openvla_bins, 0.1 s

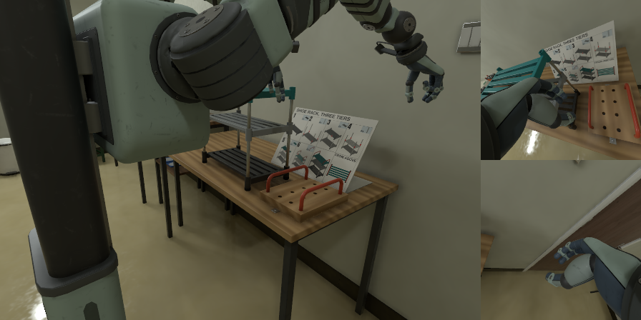R 482 -167 713, 6 89 46, 100 -4 -6, 28, tips 12 18 104, 20 59 105, 5 59 105, -8 34 55. L 123 -192 823, 20 96 21, -23 25 -94, 28, tips 12 -19 105, 19 -60 105, 5 -60 105, -9 -34 55. Base. Camera 1147, 1 -94 -33

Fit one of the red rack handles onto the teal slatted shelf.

128 136 128 121 116 125 89 128 128 128 128 128 128 128 128 128 128 128 128 133 136 129 128 140 138 90 128 128 128 128 128 128 128 128 128 128 128 128 128 128 128
